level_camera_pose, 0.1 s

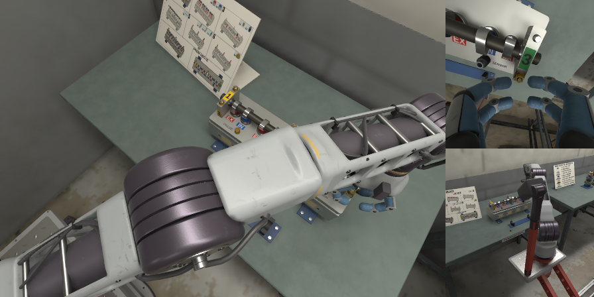R 288 574 141, -6 98 -19, 95 0 -32, 23, tips 18 -19 130, 18 20 131, -18 20 130, -18 -19 130. Base. Camera 1639, -1 91 42, 100 1 0
R572643285494598481595500468023t500500500i500500500m500500500r500500500 B500500500

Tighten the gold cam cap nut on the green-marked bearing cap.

R575643285504598481598500520023r500501500
